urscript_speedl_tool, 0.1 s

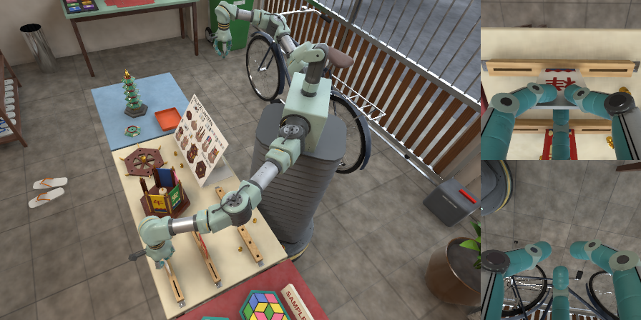R -41 864 1545, 1 100 0, -18 0 98, 24, tips 0 -20 147, 17 10 147, -17 10 147. L -225 1107 434, 0 100 0, -85 0 52, 10, tips 0 13 146, 12 -7 146, -11 -6 147. Base. Camera 1241, 5 76 65, 100 -7 0

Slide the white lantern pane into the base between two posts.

speedl(in_tool([0.000, 0.000, 0.000, 0.00, 0.00, 0.00]), a=5) # right
rq_move(211) # right
set_thumb([0.000, 0.000, 0.000]) # right
set_index([0.000, 0.000, 0.000]) # right
set_middle([0.000, 0.000, 0.000]) # right
speedl(in_tool([0.000, 0.000, 0.000, 0.00, 0.00, 0.00]), a=5) # left
rq_move(251) # left
set_thumb([0.000, -0.013, 0.000]) # left
set_index([-0.011, 0.006, 0.000]) # left
set_middle([0.011, 0.006, 0.000]) # left
set_base([0.000, 0.000, 0.00])
